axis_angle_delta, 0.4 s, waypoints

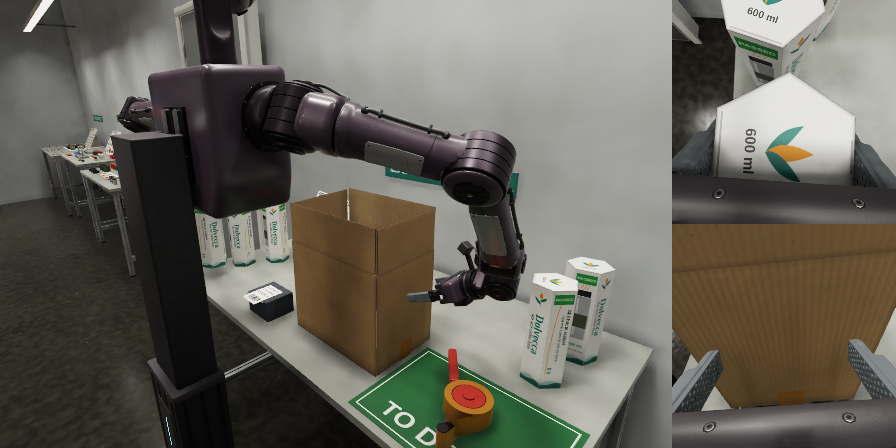R 432 -244 240, -1 91 -42, 100 1 0, 110. L 301 746 291, 44 -3 -90, -6 -100 0, 94. Base. Camera -332 -780 725, 62 72 -32, 75 -66 -3

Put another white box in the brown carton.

right position: 0.0 0.0 0.0
left position: 2.0 -9.5 10.0; rotation: -0.99 -0.09 -0.11 20.3; gripper: 8.4
base: 0.0 0.0 0.0
